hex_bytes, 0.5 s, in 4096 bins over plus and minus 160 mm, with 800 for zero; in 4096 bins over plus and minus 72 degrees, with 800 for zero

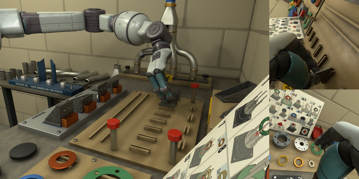R -342 -26 209, 0 100 0, 70 0 -71, 119, tips 21 -14 152, 30 130 154, 6 130 155. L 120 245 632, 40 88 -26, 42 7 90, 0, tips 22 -49 153, 29 -67 154, 5 -67 154. Base. Camera 295, 1 33 94, 100 -2 0

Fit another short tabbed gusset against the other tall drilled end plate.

8008008008008008000008008008008008008008008008007757E1702800800800FFF800800800800800800800800800800800800
